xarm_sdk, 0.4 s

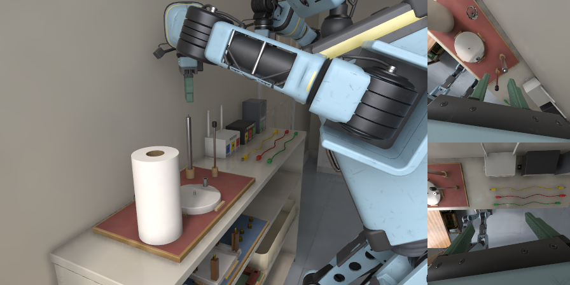R 325 -375 365, 0 1 -100, 0 -100 -1, 110. L 508 -93 288, -1 0 -100, 43 -90 0, 40. Base. Camera 168 808 446, 27 -91 -30, -96 -28 -1
right.set_servo_cartesian([325.4, -375.1, 365.1, -179.5, -0.1, 0.2])
right.set_gripper_position(850)
left.set_servo_cartesian([508.1, -92.9, 287.6, -179.7, 0.6, 25.6])
left.set_gripper_position(311)
base.move(0.0, 0.0, 0.0)

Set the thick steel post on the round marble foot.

right.set_servo_cartesian([324.2, -379.4, 364.6, -179.8, -0.1, 0.1])
left.set_servo_cartesian([518.5, -106.4, 257.6, -180.1, 0.7, 28.0])
base.move(0.0, 0.2, 0.0)
